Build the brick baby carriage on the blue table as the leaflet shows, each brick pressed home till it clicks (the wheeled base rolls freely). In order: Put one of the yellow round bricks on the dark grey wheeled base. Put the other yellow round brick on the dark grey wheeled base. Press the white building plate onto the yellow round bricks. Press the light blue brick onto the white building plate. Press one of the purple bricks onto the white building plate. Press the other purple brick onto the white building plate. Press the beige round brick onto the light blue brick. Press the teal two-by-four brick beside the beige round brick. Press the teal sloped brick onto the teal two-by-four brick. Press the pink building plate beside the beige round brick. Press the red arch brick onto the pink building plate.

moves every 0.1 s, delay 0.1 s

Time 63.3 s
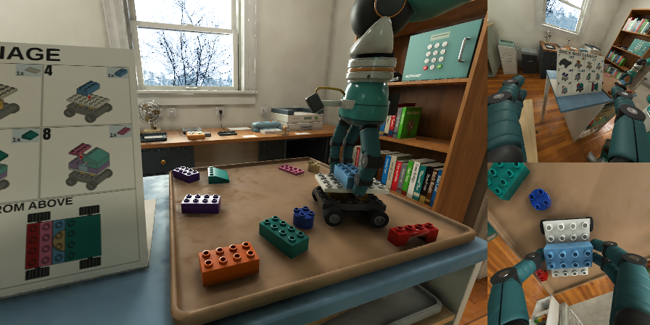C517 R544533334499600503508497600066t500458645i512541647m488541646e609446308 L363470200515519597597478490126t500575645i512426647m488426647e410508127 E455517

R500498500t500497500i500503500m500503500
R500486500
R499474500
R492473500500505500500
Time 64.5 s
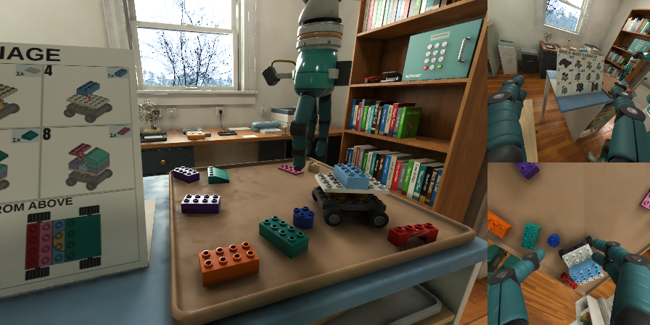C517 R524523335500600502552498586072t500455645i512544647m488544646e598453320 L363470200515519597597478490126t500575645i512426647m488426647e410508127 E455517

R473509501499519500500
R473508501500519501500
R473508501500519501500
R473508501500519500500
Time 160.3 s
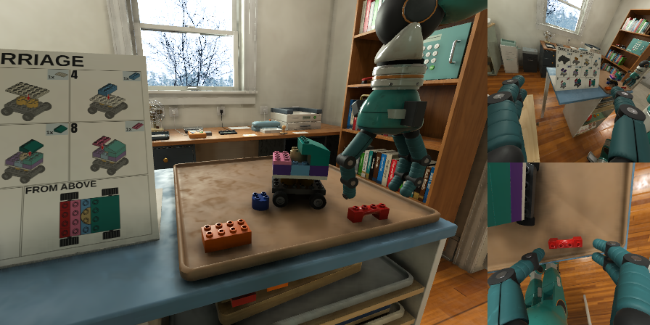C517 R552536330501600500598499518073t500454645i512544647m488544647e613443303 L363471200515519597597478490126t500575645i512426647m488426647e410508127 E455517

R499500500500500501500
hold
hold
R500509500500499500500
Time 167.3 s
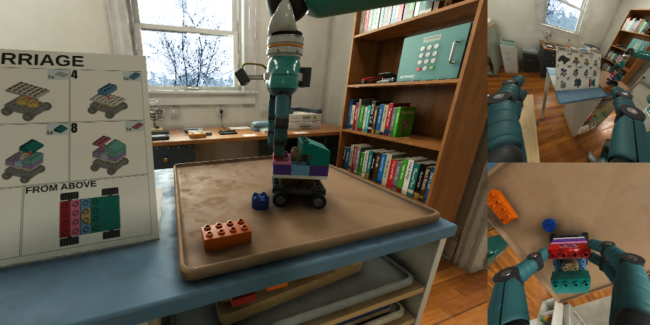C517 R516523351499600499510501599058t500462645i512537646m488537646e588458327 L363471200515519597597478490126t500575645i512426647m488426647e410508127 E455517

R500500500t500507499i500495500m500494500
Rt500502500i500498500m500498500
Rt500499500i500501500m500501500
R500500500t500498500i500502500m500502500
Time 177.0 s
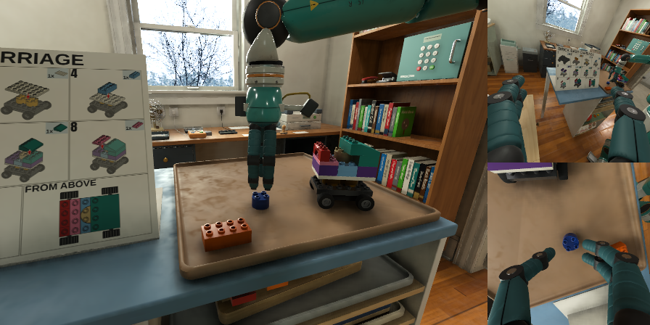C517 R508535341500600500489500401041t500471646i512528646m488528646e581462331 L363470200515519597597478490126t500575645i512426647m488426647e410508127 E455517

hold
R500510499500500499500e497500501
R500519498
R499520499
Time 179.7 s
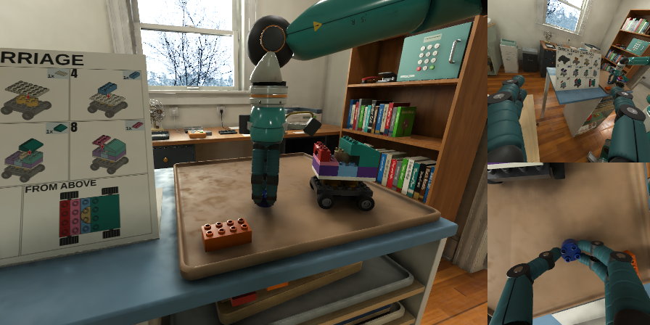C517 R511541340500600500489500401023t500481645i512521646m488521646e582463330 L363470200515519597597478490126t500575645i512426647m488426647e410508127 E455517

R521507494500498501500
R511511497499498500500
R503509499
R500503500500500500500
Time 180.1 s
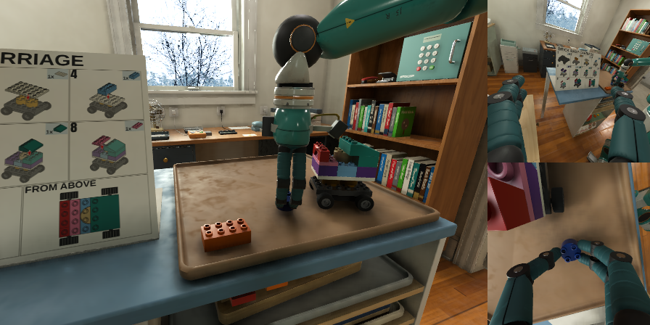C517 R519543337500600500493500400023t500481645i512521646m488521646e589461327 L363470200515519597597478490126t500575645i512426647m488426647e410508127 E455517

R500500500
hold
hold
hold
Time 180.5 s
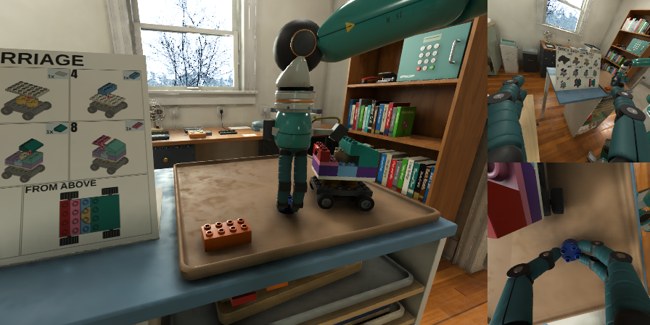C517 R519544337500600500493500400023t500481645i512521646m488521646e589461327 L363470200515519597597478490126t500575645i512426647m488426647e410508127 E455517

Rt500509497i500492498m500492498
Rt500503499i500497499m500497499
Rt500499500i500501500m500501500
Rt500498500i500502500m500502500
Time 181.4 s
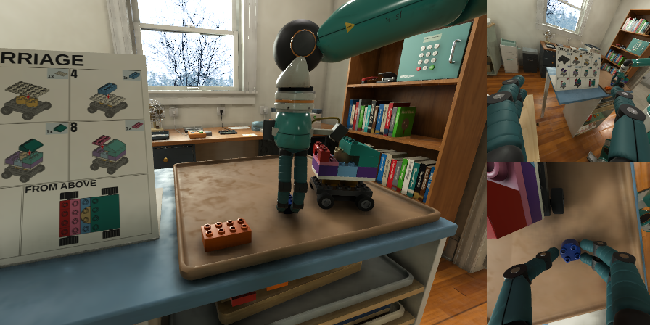C517 R519544337500600500493500400032t500476645i512526647m488526647e589461327 L363470200515519597597478490126t500575645i512426647m488426647e410508127 E455517

R499487500
R497474500
R495462500504500502500
R494455499507500504500
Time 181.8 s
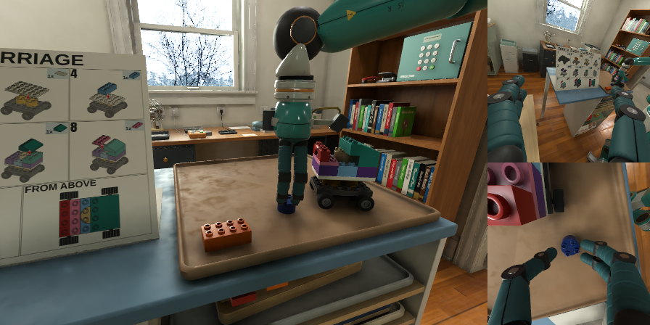C517 R519538337500600500493500400035t500473646i512526647m488526647e590459326 L363470200515519597597478490126t500575645i512426647m488426647e410508127 E455517

R493451499510500505500
R492450499512500506500
R492452500513500506500
R492457500512500506500
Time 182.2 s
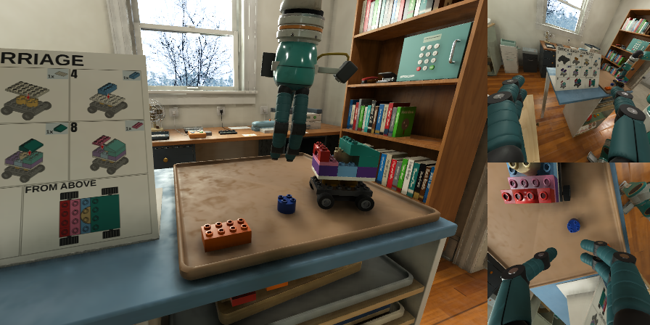C517 R515518337492599514492514401035t500473646i512526647m488526647e594453323 L363470200515519597597478490126t500575645i512426647m488426647e410508127 E455517

R493466500509500505500
R495474500507501503500
R497486500
R499496500501500501500
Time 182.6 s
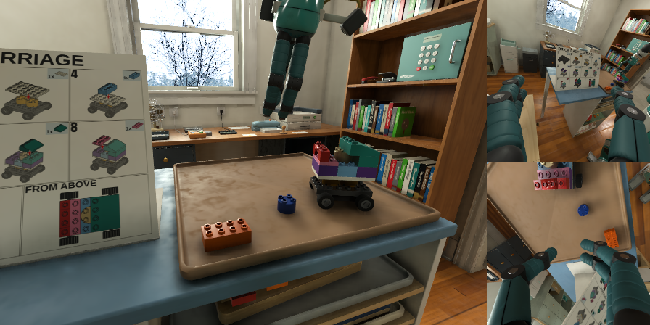C517 R512502338486595529490528404035t500473646i512526647m488526647e595449321 L363470200515519597597478490126t500575645i512426647m488426647e410508127 E455517

R500500500
hold
hold
hold
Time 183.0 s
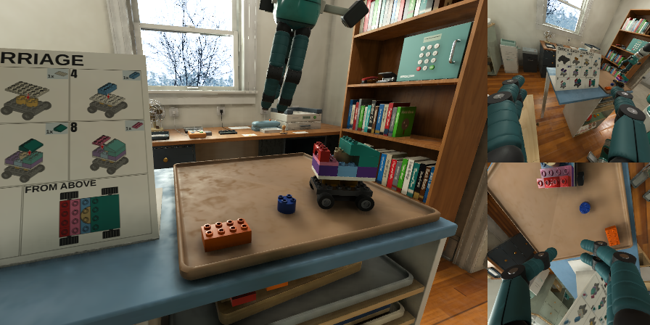C517 R512501338485594530490528405035t500473646i512526647m488526647e596449320 L363470200515519597597478490126t500575645i512426647m488426647e410508127 E455517

hold
hold
hold
hold
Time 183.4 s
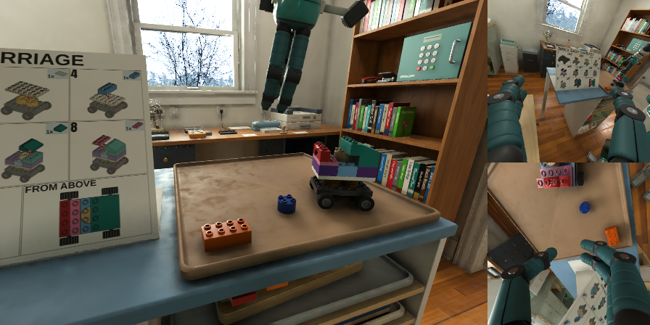C517 R512501338485594530490528405035t500473646i512526647m488526647e596449320 L363470200515519597597478490126t500575645i512426647m488426647e410508127 E455517

hold
hold
hold
hold
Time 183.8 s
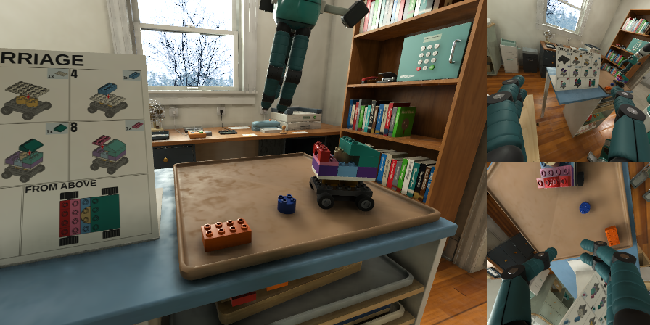C517 R512501338485594530490528405035t500473646i512526647m488526647e596449320 L363470200515519597597478490126t500575645i512426647m488426647e410508127 E455517

done
